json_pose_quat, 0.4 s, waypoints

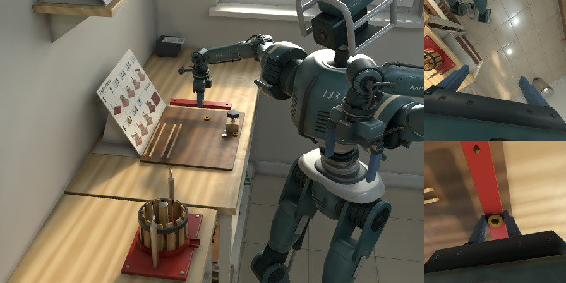R -20 -759 66, -2 -2 -100, -70 -72 3, 36. L 334 318 480, 0 0 -100, 0 100 0, 110. Base. Camera 1185 964 1158, -51 -69 -52, -81 59 1
{"right": {"position": [-0.020, -0.759, 0.066], "rotation": [0.013, 0.926, -0.377, -0.005], "gripper": 0.036}, "left": {"position": [0.334, 0.318, 0.480], "rotation": [0.000, 0.000, 1.000, 0.001], "gripper": 0.110}, "base": [0.000, 0.000, 0.000]}

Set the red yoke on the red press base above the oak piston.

{"right": {"position": [0.045, -0.689, 0.118], "rotation": [0.010, 0.957, -0.289, -0.001], "gripper": 0.000}, "left": {"position": [0.334, 0.319, 0.479], "rotation": [0.000, 0.000, 1.000, 0.000]}}
